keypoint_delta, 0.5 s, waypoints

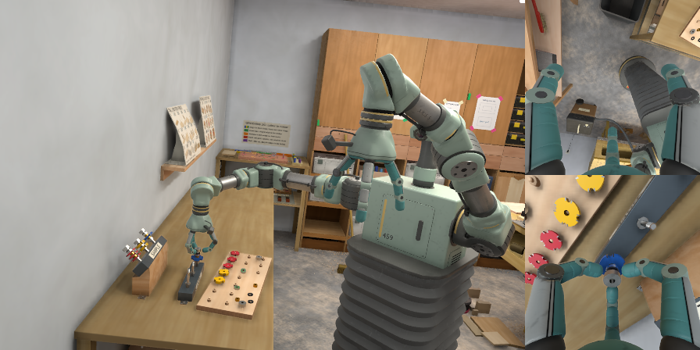R -175 622 1399, 0 100 0, -100 0 -6, 31, tips 0 -24 132, 20 11 133, -21 12 132. L 219 208 769, 0 100 0, -70 0 72, 142, tips 0 82 147, 71 -41 147, -71 -41 147. Base. Camera 711, 2 22 98, 99 -10 0

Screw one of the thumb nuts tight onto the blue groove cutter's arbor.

R500500501500500502500500499t500501499i500500500m501500500 L500500500500499500500500500 B500500500
